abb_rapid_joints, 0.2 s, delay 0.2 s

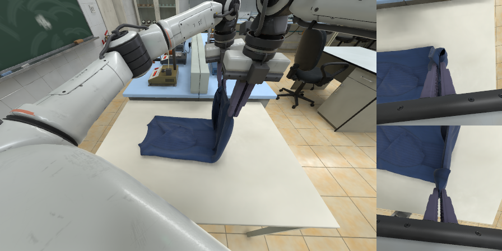R joints 115 -4 -98 64 -63 89 36, 473 83 1082, 3 6 -100, 50 -86 -4, 6. L joints 98 21 -79 51 -94 95 59, 648 186 1061, 17 -8 -98, 48 -86 16, 7. Torso joints 365. Base. Head 32 46. Camera 139 41 1335, 59 37 -72, 53 -85 0
T_ROB_R: MoveAbsJ [115.3,-4.1,-98.4,63.8,-63.0,88.6,36.3], vmax, fine, tool0;
T_ROB_R: g_MoveTo 6.1;
T_ROB_L: MoveAbsJ [98.2,21.2,-79.1,50.6,-93.6,94.6,59.4], vmax, fine, tool0;
T_ROB_L: g_MoveTo 7.3;
Set_torso [364.9];
Set_base [0.0,0.0,0.0];
Set_head [31.9,45.9];

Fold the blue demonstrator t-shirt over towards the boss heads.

T_ROB_R: MoveAbsJ [115.7,-7.0,-97.7,65.9,-63.6,85.3,41.6], vmax, fine, tool0;
T_ROB_R: g_MoveTo 7.2;
T_ROB_L: MoveAbsJ [95.3,33.9,-77.2,68.6,-94.0,89.4,62.6], vmax, fine, tool0;
T_ROB_L: g_MoveTo 8.0;
